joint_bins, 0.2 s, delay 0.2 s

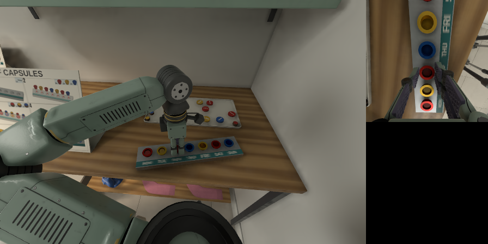R joints -84 103 63 136 62 98 19, 514 60 851, 0 0 -100, -97 -24 0, 34. Torso joints 515. Base. Head 6 45. Camera 237 9 1247, 71 8 -70, 11 -99 0

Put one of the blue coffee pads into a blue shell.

129 130 124 122 124 132 131 73 128 128 128 128 128 128
